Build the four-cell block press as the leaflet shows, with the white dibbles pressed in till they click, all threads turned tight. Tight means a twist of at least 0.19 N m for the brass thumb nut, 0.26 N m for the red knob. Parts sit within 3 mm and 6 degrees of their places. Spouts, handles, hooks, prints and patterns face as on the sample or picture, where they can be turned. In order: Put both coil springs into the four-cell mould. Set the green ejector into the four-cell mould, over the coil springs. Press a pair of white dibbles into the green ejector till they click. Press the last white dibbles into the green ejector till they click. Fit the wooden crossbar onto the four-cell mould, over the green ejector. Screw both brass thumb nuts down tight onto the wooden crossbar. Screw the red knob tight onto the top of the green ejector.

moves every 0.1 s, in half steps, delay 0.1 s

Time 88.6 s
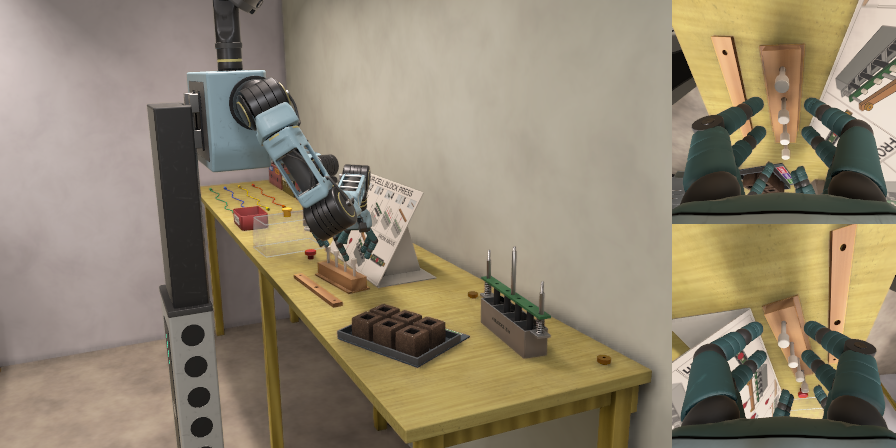C514 R508627677496598519402500479042t518471631i519529631m481528631r481471631e493579592 L492627709509598483589500546041t518529631i519471631m481471631r481529631e432557769

R499530498500500500500 L498530501
hold
R499506498
L499500498
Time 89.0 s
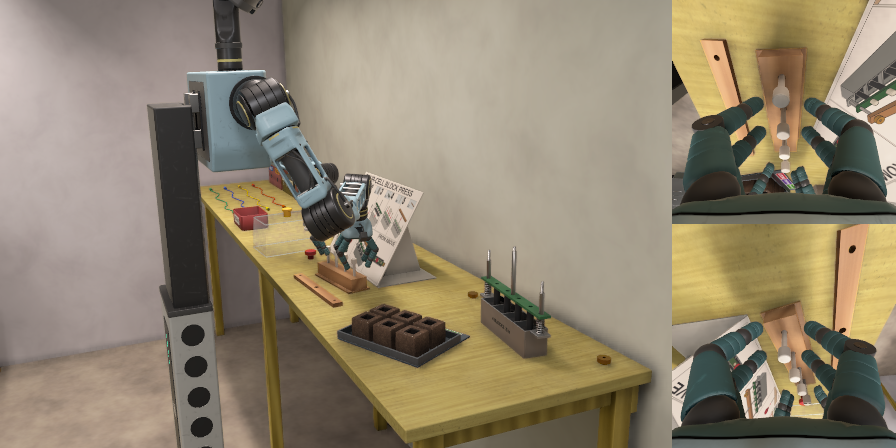C514 R508632677496598519402500479042t518471631i519529631m481528631r481471631e492579592 L492632709509598483589500546041t518529631i519471631m481471631r481529631e432559768

hold
hold
Lm500510501r500490501
Lm500519495r500481495
Lm500519495r500481495
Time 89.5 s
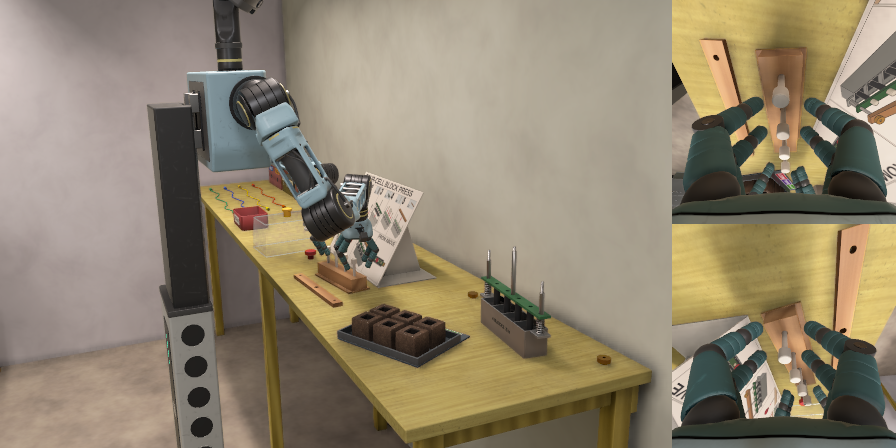C514 R508633677496598519402500479042t518471631i519529631m481528631r481471631e492579592 L492632709509598483589500546041t518529631i519471631m481475631r481525631e432559767

Lm500518493r500482493
Lm500517492r500483492
Lm500517492r500483492
hold
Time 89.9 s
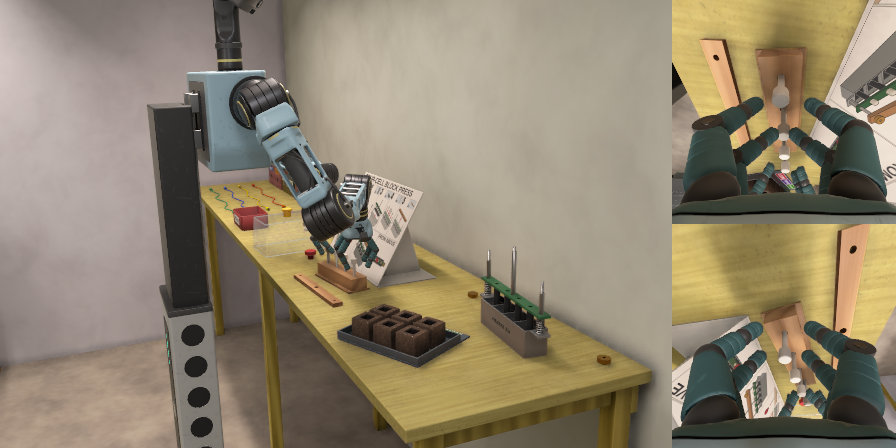C514 R508633677496598519402500479042t518471631i519529631m481528631r481471631e492579592 L492632709509598483589500546041t518529631i519471631m481487628r481513628e432559767

hold
hold
R498498496
hold
hold
R498500496
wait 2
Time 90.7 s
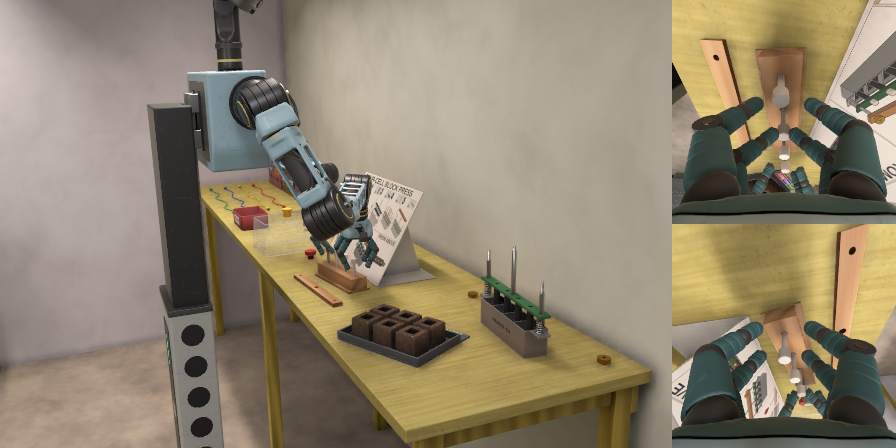C514 R508633676496598519402500479042t518471631i519529631m481528631r481471631e492579592 L492632709509598483589500546041t518529631i519471631m481487628r481513628e432559767

hold
Rm500489501r500511501
Rm500481495r500519495
Rm500481495r500519495
Rm500482493r500518493
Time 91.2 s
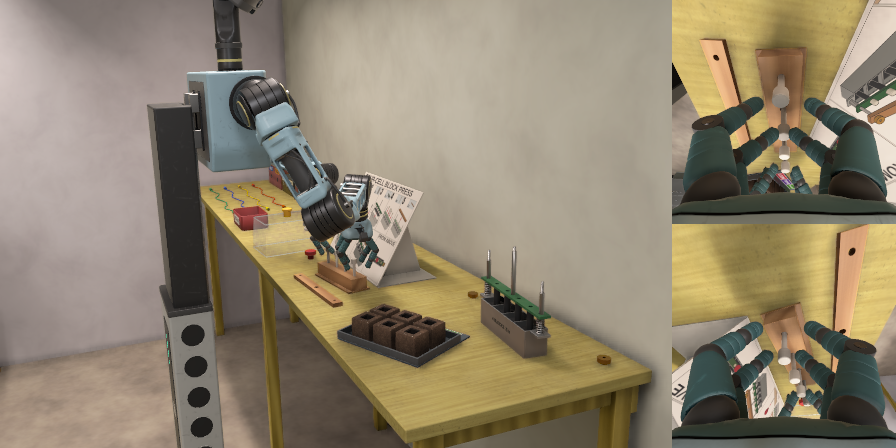C514 R508633676496598519402500479042t518471631i519529631m481517630r481483630e492579592 L492632709509598483589500546041t518529631i519471631m481487628r481513628e432559767

Rm500483492r500517492
Rm500483491r500517491
hold
Rm500484492r500516492
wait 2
R497482499 L497480499
R497460499 L497456499
